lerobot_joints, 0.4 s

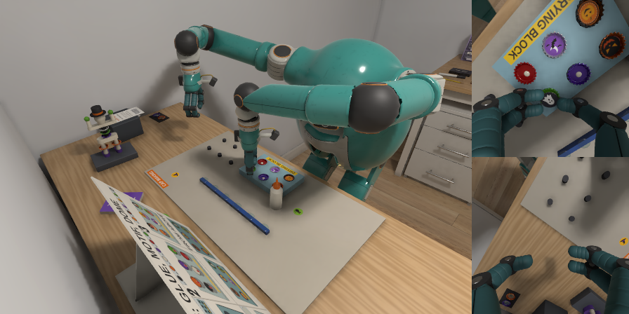R joints 99 96 -53 118 108 -99 10, 425 -321 119, -1 0 -100, 78 63 -1, 48, tips 0 -33 129, 12 32 130, -12 32 130. L joints 129 36 -88 99 -76 78 134, 434 -42 32, -1 0 -100, 70 71 -1, 17, tips 0 17 129, 12 -17 130, -12 -17 130. Torso joints 382. Base. Camera 880 442 557, -51 -63 -59, -75 66 -5
{"right_j1.pos": 98.7, "right_j2.pos": 95.9, "right_j3.pos": -52.7, "right_j4.pos": 117.9, "right_j5.pos": 107.9, "right_j6.pos": -98.7, "right_j7.pos": 10.4, "right_grip.pos": 38, "right_thumb_x.pos": 0.0, "right_thumb_y.pos": -32.8, "right_thumb_z.pos": 129.4, "right_index_x.pos": 11.5, "right_index_y.pos": 32.0, "right_index_z.pos": 130.3, "right_middle_x.pos": -11.5, "right_middle_y.pos": 31.8, "right_middle_z.pos": 130.4, "left_j1.pos": 128.8, "left_j2.pos": 36.4, "left_j3.pos": -88.4, "left_j4.pos": 99.4, "left_j5.pos": -75.6, "left_j6.pos": 78.4, "left_j7.pos": 133.5, "left_grip.pos": 14, "left_thumb_x.pos": 0.0, "left_thumb_y.pos": 17.3, "left_thumb_z.pos": 129.1, "left_index_x.pos": 11.5, "left_index_y.pos": -16.7, "left_index_z.pos": 130.4, "left_middle_x.pos": -11.5, "left_middle_y.pos": -16.9, "left_middle_z.pos": 130.3, "t1.pos": 382.4, "forward.pos": 0.0, "left.pos": 0.0, "turn_left.pos": 0.0}

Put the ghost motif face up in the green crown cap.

{"right_j1.pos": 98.7, "right_j2.pos": 95.2, "right_j3.pos": -52.9, "right_j4.pos": 117.5, "right_j5.pos": 107.4, "right_j6.pos": -98.7, "right_j7.pos": 10.6, "right_grip.pos": 37, "right_thumb_x.pos": 0.0, "right_thumb_y.pos": -31.3, "right_thumb_z.pos": 129.4, "right_index_x.pos": 11.5, "right_index_y.pos": 30.1, "right_index_z.pos": 130.3, "right_middle_x.pos": -11.5, "right_middle_y.pos": 30.0, "right_middle_z.pos": 130.4, "left_j1.pos": 128.5, "left_j2.pos": 36.3, "left_j3.pos": -88.5, "left_j4.pos": 99.4, "left_j5.pos": -75.8, "left_j6.pos": 78.2, "left_j7.pos": 133.5, "left_grip.pos": 12, "left_thumb_x.pos": 0.0, "left_thumb_y.pos": 16.4, "left_thumb_z.pos": 128.0, "left_index_x.pos": 11.5, "left_index_y.pos": -16.1, "left_index_z.pos": 130.0, "left_middle_x.pos": -11.5, "left_middle_y.pos": -16.3, "left_middle_z.pos": 129.9, "t1.pos": 382.5, "forward.pos": 0.0, "left.pos": -0.1, "turn_left.pos": 0.0}
